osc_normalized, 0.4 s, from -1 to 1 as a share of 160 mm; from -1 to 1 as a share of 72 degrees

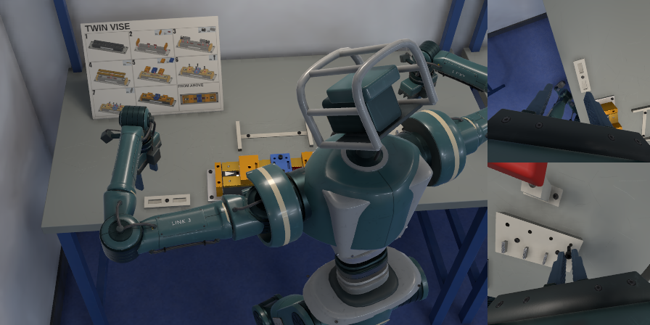R 363 -422 87, 0 0 -100, 21 -98 0, 12. L 363 414 176, 0 0 -100, 66 -75 1, 61. Base. Camera -687 597 1409, 60 -26 -75, -41 -91 -1

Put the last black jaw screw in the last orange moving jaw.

[-0.001, 0.506, 0.266, 0.000, 0.003, 0.476, 0.99, 0.000, 0.000, 0.000, 0.000, 0.000, 0.000, -0.11, 0.000, 0.000, 0.000]
